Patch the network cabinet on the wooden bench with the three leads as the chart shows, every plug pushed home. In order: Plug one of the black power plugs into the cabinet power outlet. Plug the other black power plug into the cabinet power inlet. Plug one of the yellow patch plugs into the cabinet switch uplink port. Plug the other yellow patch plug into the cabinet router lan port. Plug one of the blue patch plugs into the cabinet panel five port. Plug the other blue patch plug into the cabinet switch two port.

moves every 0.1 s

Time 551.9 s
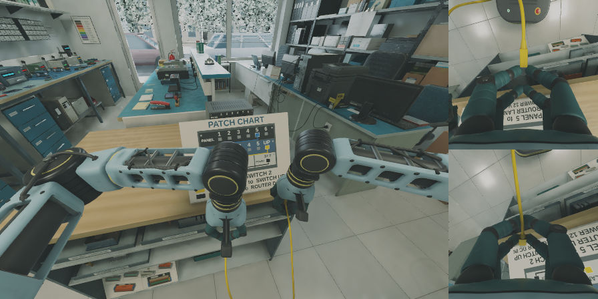C537 R541598313502599510402500520000t519496629i519505630m481510630r481487631e608544272 L498595296500600505400500502001t519509630i519492630m481495630r481505630e423553300

B498491508
B498492507
B499492506
B499493505
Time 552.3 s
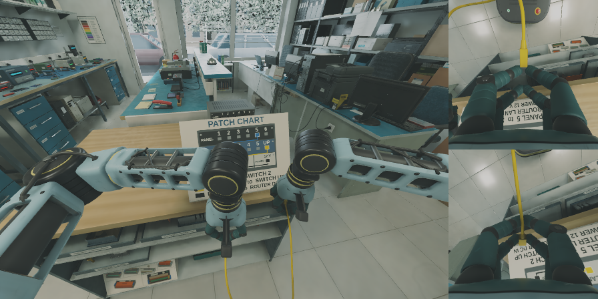C537 R541598313502599510402500520000t519496629i519505630m481510630r481487631e608544272 L498595296500600505400500502001t519509630i519492630m481495630r481505630e423553300

B499495504
B499496503
hold
hold
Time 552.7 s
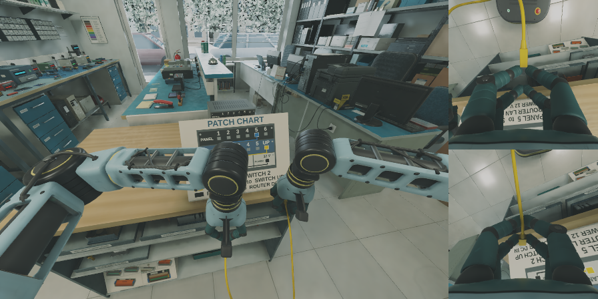C537 R541598313502599510402500520000t519496629i519505630m481510630r481487631e608544272 L498595296500600505400500502001t519509630i519492630m481495630r481505630e423553300

B500499501
B500498502
B499497503
B499495503
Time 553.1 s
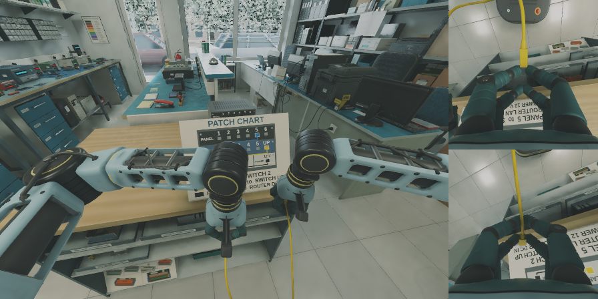C537 R541598313502599510402500520000t519496629i519505630m481510630r481487631e608544272 L498596295500600505400500502001t519509630i519492630m481495630r481505630e423553299

B499494504
B499493505
B499492506
B498491507
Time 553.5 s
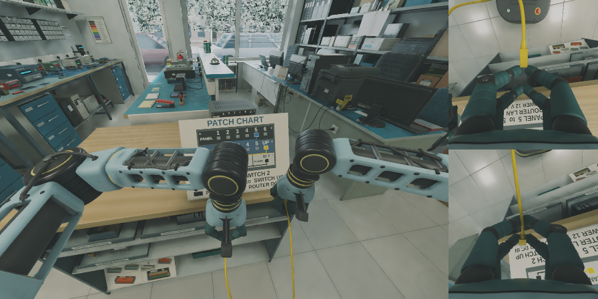C537 R541598313502599510402500520000t519496629i519505630m481510630r481487631e608544272 L498595296500600505400500502001t519509630i519492630m481495630r481505630e423553300

B498490508
B498490508
B498489508
B498489508
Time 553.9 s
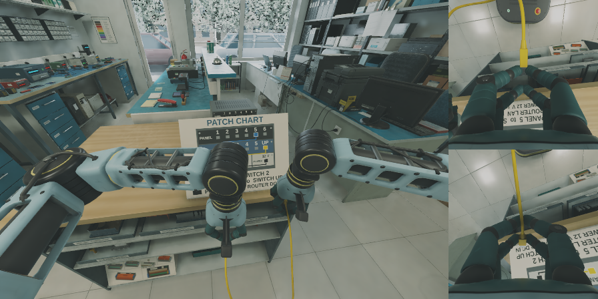C537 R541598313502599510402500520000t519496629i519505630m481510630r481487631e608544272 L498595296500600505400500502001t519509630i519492630m481495630r481505630e423553300

B499489508
B499490508
B498490508
B498491507
